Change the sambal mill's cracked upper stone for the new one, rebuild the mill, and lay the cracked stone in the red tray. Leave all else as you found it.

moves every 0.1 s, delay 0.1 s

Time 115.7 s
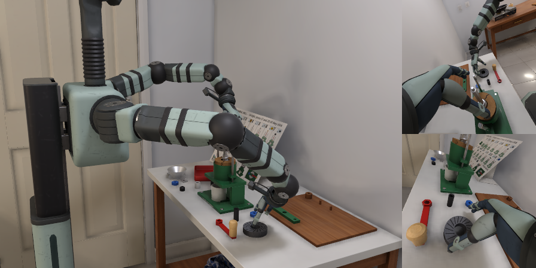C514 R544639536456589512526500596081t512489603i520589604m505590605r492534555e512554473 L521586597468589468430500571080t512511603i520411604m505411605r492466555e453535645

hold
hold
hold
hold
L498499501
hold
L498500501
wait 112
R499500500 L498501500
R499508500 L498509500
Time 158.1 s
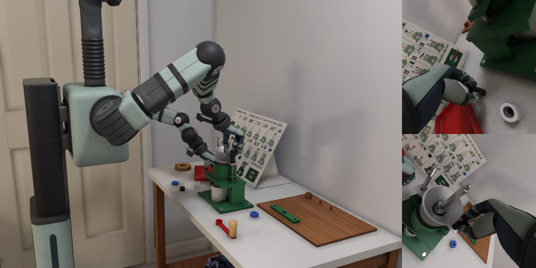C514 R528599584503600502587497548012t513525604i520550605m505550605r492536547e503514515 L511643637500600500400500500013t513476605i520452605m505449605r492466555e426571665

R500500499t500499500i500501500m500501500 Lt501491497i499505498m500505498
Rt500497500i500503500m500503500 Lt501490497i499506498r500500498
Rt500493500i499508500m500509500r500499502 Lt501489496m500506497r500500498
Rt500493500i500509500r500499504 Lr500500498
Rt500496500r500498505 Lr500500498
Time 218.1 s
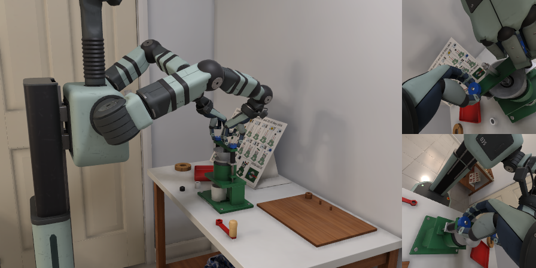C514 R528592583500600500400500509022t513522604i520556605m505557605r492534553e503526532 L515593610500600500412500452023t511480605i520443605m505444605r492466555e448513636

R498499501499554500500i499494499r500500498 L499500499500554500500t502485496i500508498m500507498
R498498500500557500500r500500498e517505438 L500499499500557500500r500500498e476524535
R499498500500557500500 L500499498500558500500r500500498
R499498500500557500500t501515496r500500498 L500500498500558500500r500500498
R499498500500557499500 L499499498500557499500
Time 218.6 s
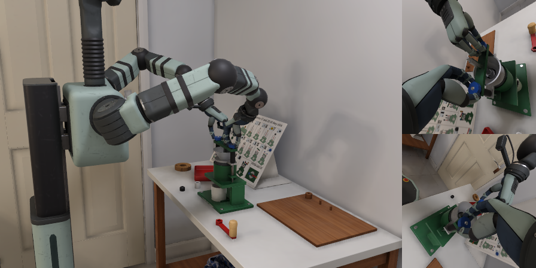C514 R527592583499600499449500586022t512522604i520555605m505557605r492534551e511525504 L515593610499600500409499542021t512478604i520444605m505445605r492466551e436522654

R500498500500558499500 L498499498500558499500r500500498
R500498500500557500500t503515496r500501498e497495498 L498500499500558500500
R500499500500558500500 L498500499501558500500
R500499500500557499500 L498499499501557500500r500499498
R499499500500558499500 L498499499500557500500
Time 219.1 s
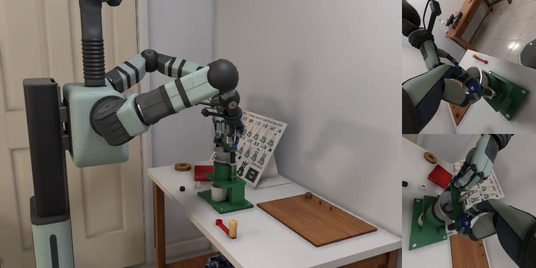C514 R527592584499600499547501588022t512522604i520555605m505557605r492535548e510523496 L515593610500600500491500600021t513478604i520444605m505445605r492466549e448523644

R499499500500551499500r500501499 L498499499500551501500
R499499500500540500500 L498499499501540500500
Rt501507498i499497499m500497499e489491526 Lt499493498i499504499m500503499
R499498499500495500500t501500500i500501500m500499500r500499501 L498499500500494500500t499500500i500501500m501500500
R499499499500472500500t501500500m500501500 L498499500500471500500t499501500i501500500m500499500
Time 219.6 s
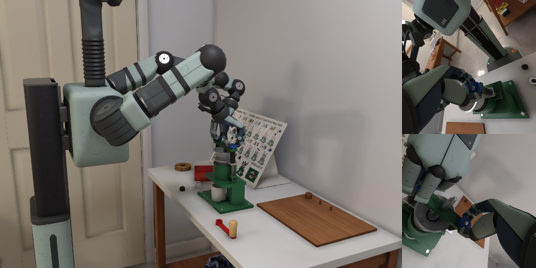C514 R527592584500600500595500531022t512522604i520555605m505558605r492536547e503515518 L515593609500600500563500578021t515478604i520443605m505445605r492465547e462524623

R499499499500455500500t500499500i500501500 L498499500500454500500t499501500i500499500m500499500
R499499499500446500500i500501500m500501500 L498500500500445500500e467503551
R499499499501443500500t499499500i500501500m500501500 L498500500499442500500t501500500i500498500m500499500
R499499499501442500500t500496500i500504500m500505500 L497499500499443500500t501504500i500495500m500495500r500500501
R499499499501442500500t500493500i500508500m500507500r500499504e508517492 L498498500499444500500t501507500i500493500m500491500r500501504
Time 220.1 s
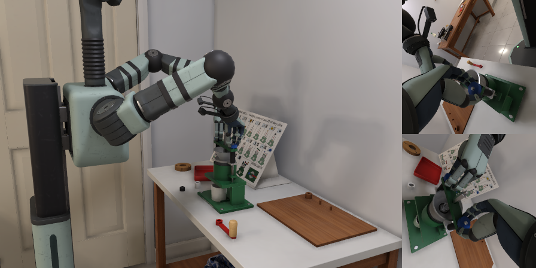C514 R527592584500600499547501588026t513520604i520558606m505559605r492535548e508520497 L515593609500600500489500599026t513481605i520441605m505443605r492465547e448524645

R499499499501442501500m500505500r500499505 L499498500500443500500t500508500r500501505
R500500499501443501500i500504500r500499505 L500499500500443500500t499504500r500501505
R500500499501443500500t500506500i500494500m500495500r500500505 L500499500500443499500t499493500i499505500m500505500r500500505
R499500499501442500500i500494500m500491500 L500499500500442499500t499493500i499507500m500508500
R498499499501443501500i500494500m500495500 L500498499500443499500t500494500i500505500m500505500e522482473
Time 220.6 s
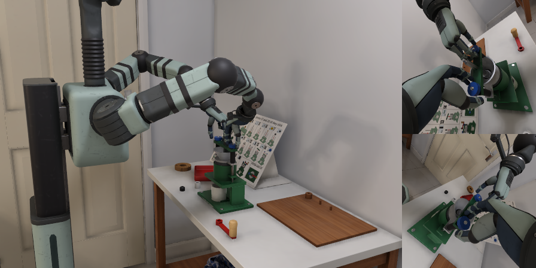C514 R528592584500600500447501585037t513515604i520564606m505564605r492534554e510524505 L515593610499600500409499541038t513487605i520436605m505435605r492467554e436523654

R498499498500443501500t500504500i500494500m500495500 L500499499500443499500t500495500i500505500m500505500
R499499498500449500500t500504500m500496500 L500499499500449499500t500495500i500504500m500504500
R498499498500460500500t500503499i500498499m500498499r500500499 L500498498500459499500
R498499498500475500500t500508498i499497499m500497499r500500498 L499498498501474500500t501495499m500501499r500500499
R498500498500488500500t500510497i499496498m500497498r500500497 L499499498501488500500t503489497i499503499m500503498r500500498
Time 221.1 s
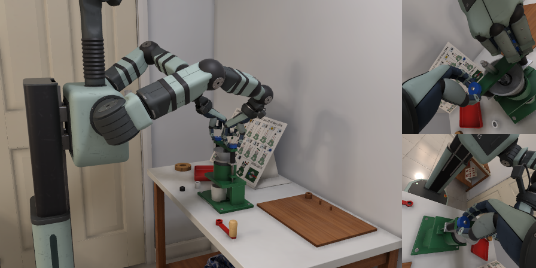C514 R528592584500600500400500508024t513520605i520557606m505557605r492534556e503527533 L515593610501600499412500452024t511481605i520443605m505443606r492466556e448514636

L499499499500496500500t504487496i499505498m500505497r500500497
Rt499510498i499495499m500496499r500500498 Lt504490498i499504499m500504499
Rt499511497i499494499m500495499r500500498 Lt503489498i499506499m500506499r500500498
R498499498499506500500t500519494i499491497m500492497r500500498 L500499499501505500500t503483495i499509498m499509497r500500498
R499499498500515500500t501523492i499489497m500490496r500500498 L500499499501515501500t504476492i499512497m499512496r500500498
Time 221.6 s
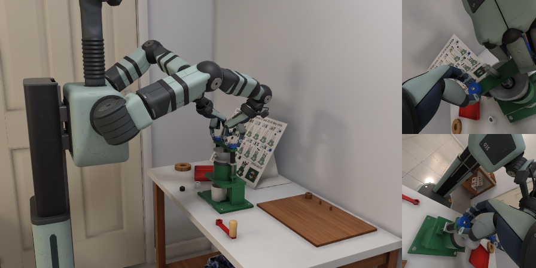C514 R528592584500600500400500497023t513521604i519557605m505557605r492534552e502528535 L515593610501600500418500443023t512479604i520443605m506443605r492466552e451514633

R499499498500522500500t502524492i499488497m500489496r500500498 L499499499500522500500t504477493i499510497m499510496r500500498
R498499499500525500500t503524492r500500498 L499499499500524500500t503475492i498511497m500510496r500500498
R498499499500525500500t504521493i499490497m500490496r500500498 L499499499500525500500t501474490i498512496r500500498
R499499499500524500500t505519495i499493498m499492497r500501498 L500499499500525500500m500510496r500499498
R499499499500525500500t507521493i498492497m499490496 L500499499500525500500t498475491
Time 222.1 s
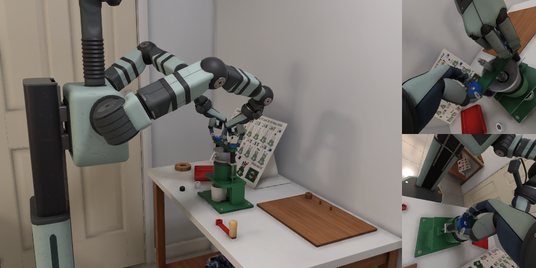C514 R528592583500600500406500533021t509522604i520555605m506556605r492534549e505524525 L515593610500600500403500475021t516478605i519444605m505445605r492466549e444516643

R499499500500525500500t507524492i498490497m499489496 L500499498500525500500
R499499499500524500500t508525491r500501499e508503475 L500499498500525500500
R499499499500524500500m500489496 L499499498500525500500t497475491r500499499
R499499500500525500500 L499499498500525500500
R498498499500525500500 L499499497499525500500
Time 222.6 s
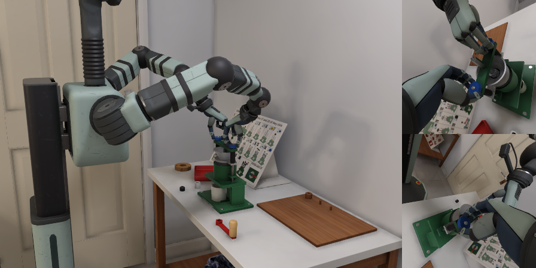C514 R528592584500600499429500571021t510522604i521555605m505556605r492536547e509524511 L515593610500600501402500519020t515478604i519444605m504447605r492465548e437520652

R498498499500525499500 L499499496499525500500t497475491m501508497
R499498500500525499500t510525491m499488495 L498499496500526500500
R499498500501524500500 L498499496500526500500
R499498499501524500500 L498499496500525501500e508507498
R499498499500520500500t512525491i497490497 L497499496500520501500t495476491i499514496m500507497r500499500
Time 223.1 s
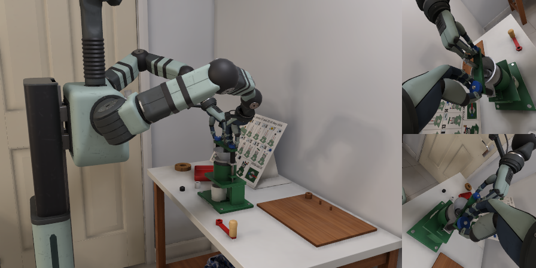C514 R528592584500600499467500594021t508522604i521554605m506556605r492536547e510525499 L516593611501600500420501560019t515478604i519443605m505447605r492464547e435523655

L497499496500511501500
hold
Rt514525490i497489496
hold
L498499499500500500500t494476490i499515495
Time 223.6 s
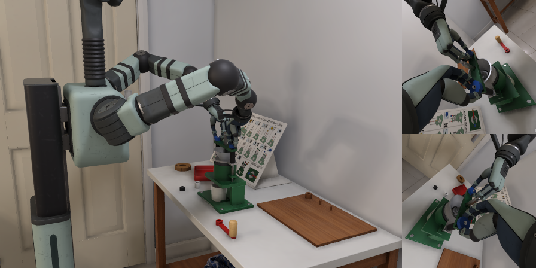C514 R528592584499600499483500599021t509522604i520555605m506556605r492536547e510525496 L516593611500600500431500572019t515478604i519443606m504448605r492463547e437524654

hold
hold
hold
Rt513526490 L499499499500500500500
Rt509525490 Lt494477491m501506497
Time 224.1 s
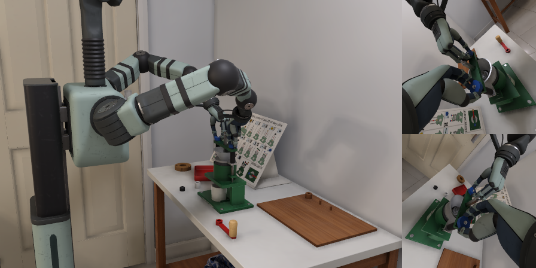C514 R528592584499600500483500599021t514522604i520555605m505556605r492536547e510525496 L516593611501600500430501572019t514477604i520443606m505448605r492463547e436524654

Rt503522492
hold
Rt501516495i499492498m499491497 Lt495484495i499511497m500504498
Rt500505499i500498499m500497499 Lt498495499i500503500m500501500
Rt501500500i500501500m500501500 Lt500501500i500499500m500499500
Rt501500500
R499499499t501500500i499501500m500501500 Li500499500m500499500
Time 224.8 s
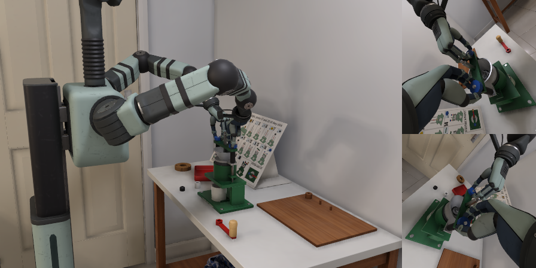C514 R528592584499600500483500599022t519522604i520556605m505557605r492536547e510525496 L516593611501600500430501572022t514479604i520441606m505447605r492463547e436525654

Rm500501500 Lt499500500i500499500m500499500
Rt500498499i500503500m500503500 Lt499503500i500497500m500496500
Rt498492500i500508500m500507500r500499503 Lt499507500i500494500m500490500r500501503
Rt495490500i501509500m500507500r500498505 Lt499509500i500493500m500486500r500501504
Rt495493500i500506500r500498505 Lt499506500i500496499m500491500r500501504
Rt496497500r500499505 Lm500497500r500501504
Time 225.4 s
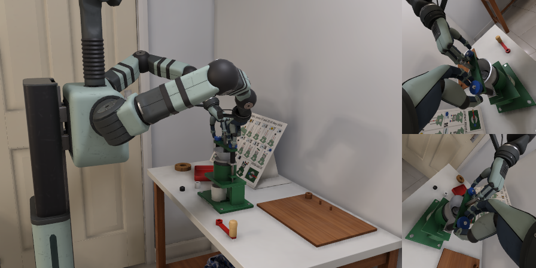C514 R528592584500600500484500599039t516514604i520565605m505565605r492534550e510525496 L516593611501600500431501572039t513487604i520434606m505435605r492464550e437524654

Rt497500500r500500504 Lr500501504
Lr500501503
R499500500500501500500 L497500497500502500500r500501502
Ri501500500 L496500496500503501500t500499500
hold
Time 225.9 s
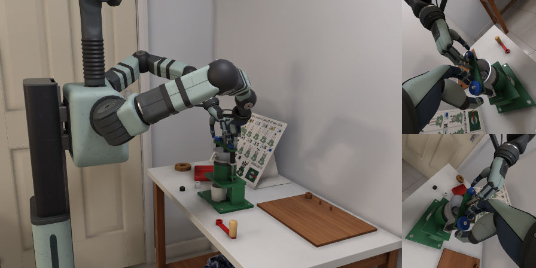C514 R528592584499600500485500599041t513513604i519566605m505566605r492534555e510525496 L515593610501600500432501573042t512488604i520434605m505434605r492466555e437524654

R499497499 L499496498500500500500
R499489499 L499486498500499500500
R499479497t500499500m500501500 L496476501t500498500i500502500m500502500
R502471491500503499500 L487471510500496500500t500496500
R505471481500509500500 L477475520500493500500t501488498i499506500m500505499r500500499
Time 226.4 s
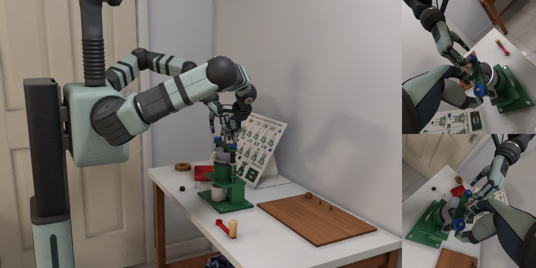C514 R528586583500600500485500599041t513513604i520566605m505566605r492534555e509523496 L514586610500600500432500573039t513487604i520434605m505435605r492466555e435522653

R510482469500515500500 L468487529500491500500t500499500i500501500m500501500r500500501
R514496460500520500500 L463502533500489500500t500503500
R516504456500522500500 L465518532500487500500r500500501
R516505456500522500500e493509464 L471530527500486500500e470523519
R515504458500521500500e492510468 L481542517500486501500e484525515
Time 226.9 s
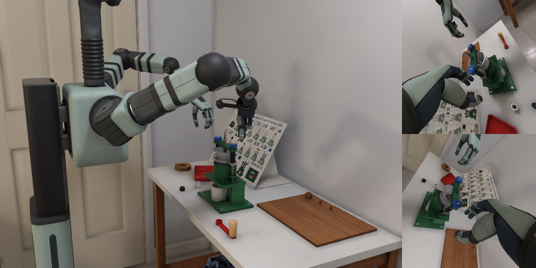C514 R534581565500600500517500599042t513512604i520566605m505567605r492534555e505520480 L498587626501600500418501558036t513485604i520436605m505436605r492466556e416522662

R513504462499518500500e492508473 L491549508500487501500
R511503470499514500500 L497553502501488500500
R507501480500510500500 L499553500501488500500
R503501490500505500500 L499553500500488500500
L499553500500488499500
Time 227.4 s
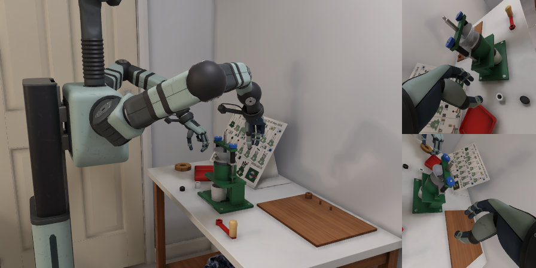C514 R540583549499600500542500591042t513512604i520566605m505567605r492534555e501524466 L494613629499600500407499537037t513486604i520436605m505436605r492466556e414534667

L499552500500489499500
L499548500500490500500e517527500
L499538500500492500500
L499525499500494499500
L499513499
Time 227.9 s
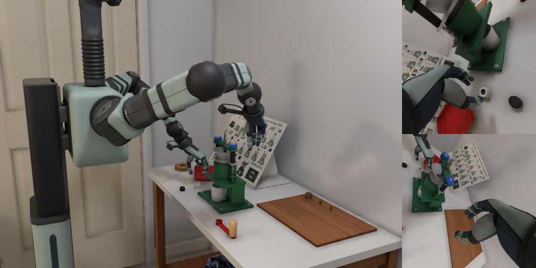C514 R541583549499600500543500590042t513512604i520566605m505567605r492534555e500524466 L494637630499600500402500520037t513486604i520436605m505436605r492466556e422547668

hold
L499499500
R499499499
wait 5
R499500500
hold
hold
R500499500 L499501500
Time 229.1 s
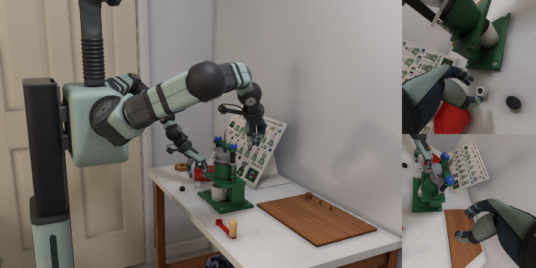C514 R540583549499600500543500591042t513512604i520566605m505567605r492534555e500524466 L494639629500600500402500518037t513486604i520436605m505436605r492466556e423549668

L500509500
L500517500t500498500i500501500m500501500
L500519500t500495500i500504500m500505500
L499518500
L499511500t500496500i500504500m500504500
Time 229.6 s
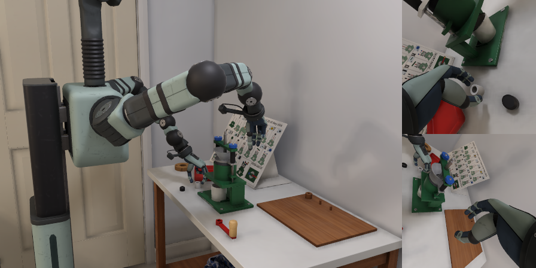C514 R541583549499600500542500591042t513512604i520566605m505567605r492534555e501524466 L495646630500600500402500518031t513483604i520438605m505439605r492466556e425552667

Lt500497500i500504500m500504500
Lt500497500i500504500m500504500
L499499500500498500500t500497500i500504500m500504500
L499499500500499500500t500497500i500504500m500504500
Lt500497500i500504500m500505500
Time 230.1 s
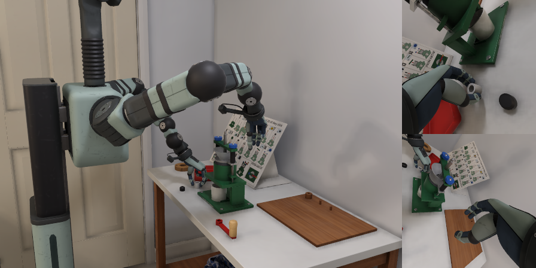C514 R541583549499600500542500591042t513512604i520566605m505567605r492534555e501524466 L494648630500600500401500517021t513478604i520444605m505445605r492466556e426553667

Lt500501500i500504500m500499500
Li500504500m500499500
Lt500498500i500499500m500502500
Lt500490498i499501499m500505498r500500499
L500498499t501489498i499502499m500506498r500500497
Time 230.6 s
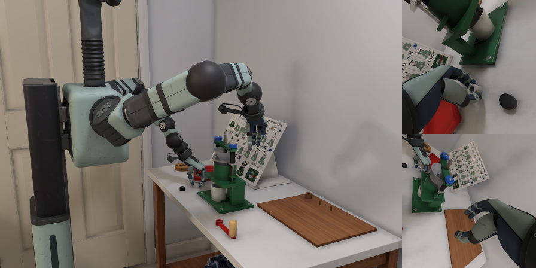C514 R541583549499600500542500591042t513512604i520566605m505567605r492534555e501524466 L494648630500600500402500518019t513479605i520447605m505446606r492466556e426553667

L499489499i499504499
L499477499t501490497i499505499m500506498
L499464499t500488497i499506499m500507498r500500498e488482503
L499455499i499506498r500500498
L499449500500501500500r500500498
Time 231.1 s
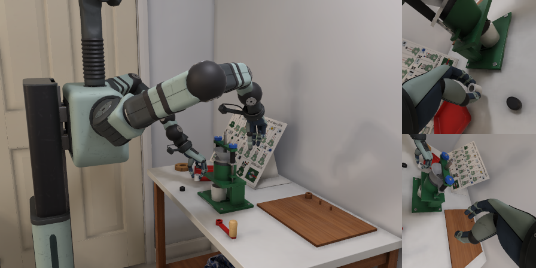C514 R541583549499600500542500591042t513512604i520566605m505567605r492534555e501524466 L495637630500600500402500518017t513477604i520447605m505447605r492466552e423549668

L499446500t501487496m499507497r500500498
L499445499500501500500t501485496r500500498
L499445499500501500500t501483495i499507498m499508496r500500498
L499446499500501500500t501482495m500509496r500499498e489477495
L500446499500502501500e490479495
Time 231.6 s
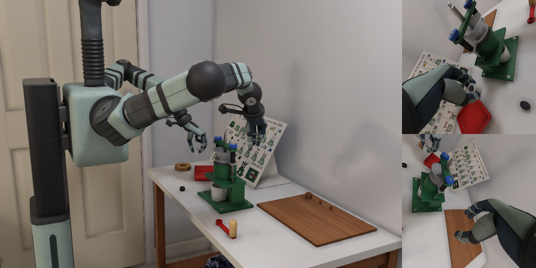C514 R541583549499600500542500591042t513512604i520566605m505567605r492534555e501524466 L494609630501600500402501519016t513476604i520447605m504447605r492466549e415534667

L501446497i499508497r500499499
L504446494500502500500t501483494r500499499
L510450486
L516457478500502500500
R499500499 L523467468
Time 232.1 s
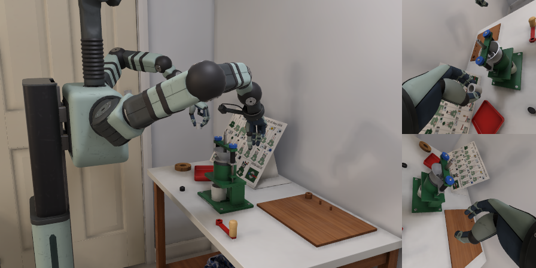C514 R541583549500600500542500591042t513512604i520566605m505567605r492534555e501524466 L498582626500600500403501522016t513476604i520448605m505447605r492465547e412522663

L529478462500502500500
L532487459
L532493458500501500500e542490472
L531498459500501500500e541495472
L527502463500502500500e537499473
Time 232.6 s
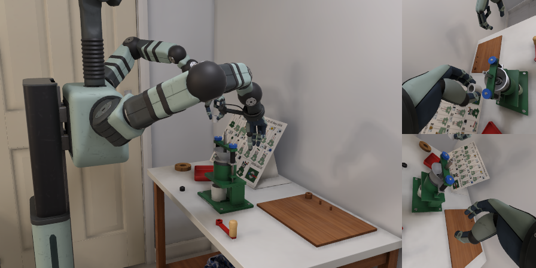C514 R541583549499600500543500591042t513512604i520566605m505567605r492534555e501524466 L513573605499600500403500525016t513476604i520448605m505447605r492465547e430511649

L518510475
L508516488
L501512498
L499504501500500499500
hold
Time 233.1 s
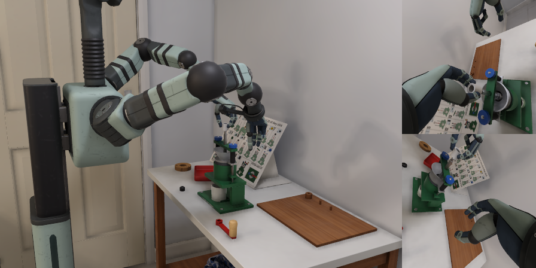C514 R541583549499600500543500591042t513512604i520566605m505567605r492534555e501524466 L521578596499600500404499527016t513476604i520448605m505447605r492465547e441512641

hold
hold
hold
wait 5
L498499501
hold
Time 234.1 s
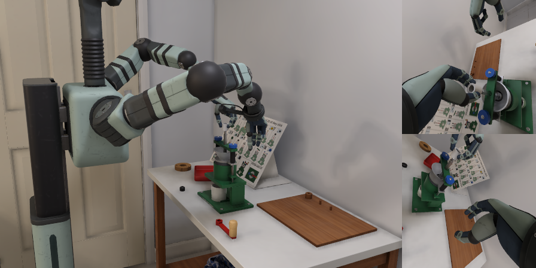C514 R541583549499600500542500591042t513512604i520566605m505567605r492534555e501524466 L521578596500600500404500527016t513476604i520448605m505447605r492465547e441512642

hold
hold
R497500490500496500500 L499501500500500499500
R496502479500491500500 L499503500
R493508468500486499500 L499506500501500499500
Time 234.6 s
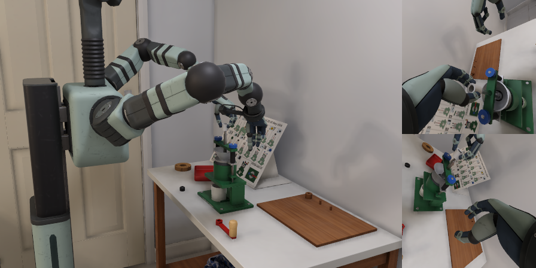C514 R540583546499600500539500592042t513512604i520566605m505567605r492534555e500524464 L521579597501600500404501527016t513476604i520448605m505447605r492465547e441512642

R490517462500481499500 L499507500
R487527466500478500500 L499507500
R486537474500477501500 L499507500
R485543484500479500500 L499507501
R485545491500481500500 L498507502
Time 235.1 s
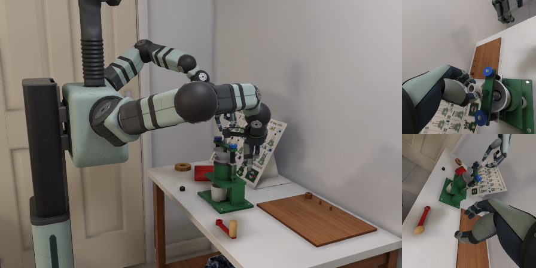C514 R535597530500600500504500600042t513512604i520566605m505567605r492534555e495533453 L521582596501600501404501527016t513476604i520448605m505447605r492465547e442514642

R484546494500481500500 L498504501
R484546494500481500500
R484545494500482500500e512514510
R486542494500484499500
R489532496500487499500
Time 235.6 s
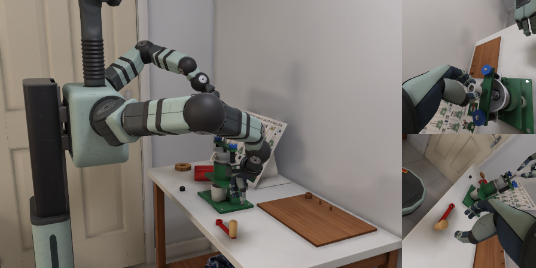C514 R527622526499600500470500595042t513512604i520566605m505567605r492534555e500540455 L521584597501600501404501527016t513476604i520448605m505447605r492465547e443514642

R492522497500491500500
R495511499500495500500
R497503500
hold
hold
hold
